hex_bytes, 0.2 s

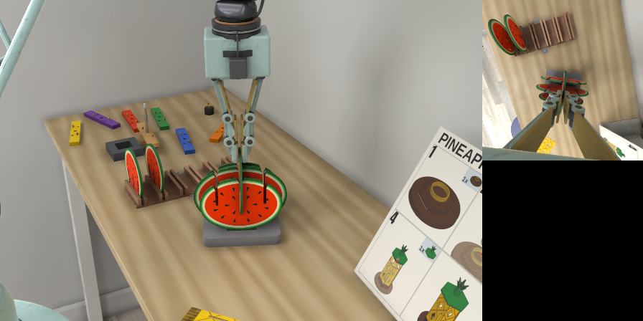R -16 551 1149, 0 100 0, 100 0 4, 4. Base. Camera 737, -1 45 89, 100 2 0

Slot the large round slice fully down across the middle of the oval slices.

80480186C800800800FFE800800800
